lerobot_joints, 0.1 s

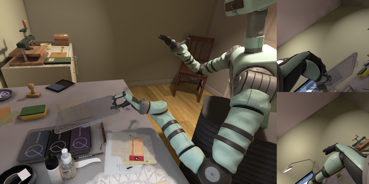R joints 45 43 -12 123 -86 23 -141, 490 -57 339, -21 97 14, 91 14 39, 81, tips 13 -10 103, 18 89 104, 3 90 105. L joints 19 46 -14 121 -33 -79 106, 569 381 135, 80 47 -38, -31 -23 -92, 0, tips 11 -20 106, 16 -28 88, 5 -30 84. Torso joints 127. Camera 276 802 480, 34 -80 -49, -90 -43 8
{"right_j1.pos": 45.2, "right_j2.pos": 43.3, "right_j3.pos": -12.0, "right_j4.pos": 123.1, "right_j5.pos": -85.5, "right_j6.pos": 23.5, "right_j7.pos": -141.2, "right_grip.pos": 100, "right_thumb_x.pos": 12.6, "right_thumb_y.pos": -10.3, "right_thumb_z.pos": 103.3, "right_index_x.pos": 17.8, "right_index_y.pos": 89.0, "right_index_z.pos": 104.3, "right_middle_x.pos": 3.4, "right_middle_y.pos": 89.6, "right_middle_z.pos": 105.3, "left_j1.pos": 18.5, "left_j2.pos": 45.5, "left_j3.pos": -14.2, "left_j4.pos": 121.3, "left_j5.pos": -32.9, "left_j6.pos": -79.0, "left_j7.pos": 105.7, "left_grip.pos": 0, "left_thumb_x.pos": 10.8, "left_thumb_y.pos": -19.8, "left_thumb_z.pos": 106.4, "left_index_x.pos": 16.1, "left_index_y.pos": -28.4, "left_index_z.pos": 88.4, "left_middle_x.pos": 4.6, "left_middle_y.pos": -29.9, "left_middle_z.pos": 84.0, "t1.pos": 127.4}

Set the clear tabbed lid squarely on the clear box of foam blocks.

{"right_j1.pos": 45.1, "right_j2.pos": 43.1, "right_j3.pos": -12.0, "right_j4.pos": 123.0, "right_j5.pos": -85.4, "right_j6.pos": 23.6, "right_j7.pos": -141.6, "right_grip.pos": 100, "right_thumb_x.pos": 12.6, "right_thumb_y.pos": -10.3, "right_thumb_z.pos": 103.3, "right_index_x.pos": 17.8, "right_index_y.pos": 89.0, "right_index_z.pos": 104.3, "right_middle_x.pos": 3.4, "right_middle_y.pos": 89.6, "right_middle_z.pos": 105.3, "left_j1.pos": 15.5, "left_j2.pos": 50.4, "left_j3.pos": -9.5, "left_j4.pos": 116.9, "left_j5.pos": -32.5, "left_j6.pos": -73.2, "left_j7.pos": 110.6, "left_grip.pos": 0, "left_thumb_x.pos": 14.4, "left_thumb_y.pos": -47.8, "left_thumb_z.pos": 98.6, "left_index_x.pos": 14.8, "left_index_y.pos": -18.6, "left_index_z.pos": 77.2, "left_middle_x.pos": 4.8, "left_middle_y.pos": -24.1, "left_middle_z.pos": 78.9, "t1.pos": 128.1}
